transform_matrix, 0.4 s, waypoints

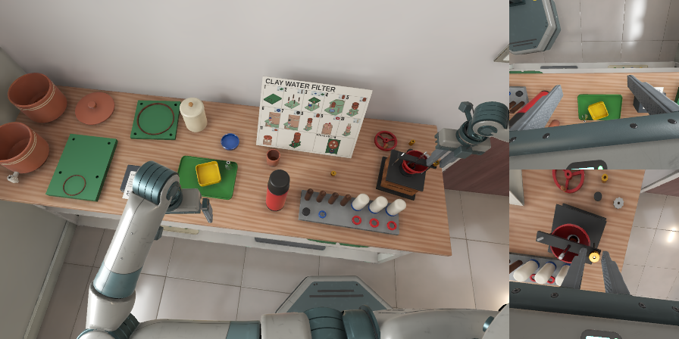R 571 -225 883, 0 0 -100, -17 -99 0, 30. L 363 563 994, 0 0 -100, 0 100 0, 128. Base. Camera 140 375 1827, 40 0 -92, -1 -100 0
right matrix: 0.985 -0.171 -0.004 0.571 -0.171 -0.985 -0.002 -0.225 -0.003 0.003 -1.000 0.883; gripper: 0.030
left matrix: -1.000 -0.001 -0.002 0.363 -0.001 1.000 -0.002 0.563 0.002 -0.002 -1.000 0.994; gripper: 0.128
base: 0.000 0.000 0.000

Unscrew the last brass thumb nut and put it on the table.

right matrix: 0.985 -0.171 -0.005 0.571 -0.171 -0.985 -0.003 -0.225 -0.004 0.004 -1.000 0.883; gripper: 0.000
